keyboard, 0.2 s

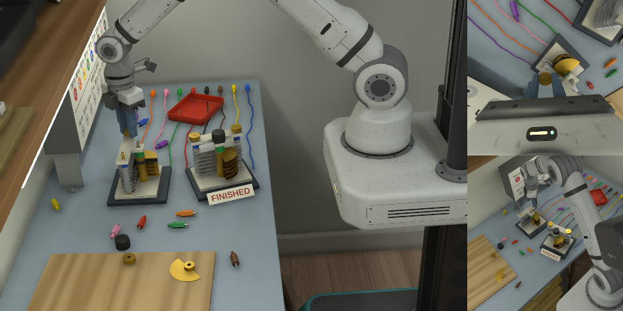R -310 785 1438, 0 100 0, 70 0 -71, 25. Base. Camera 924, -3 52 85, 100 6 0

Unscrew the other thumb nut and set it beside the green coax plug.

> r1 q22 x24
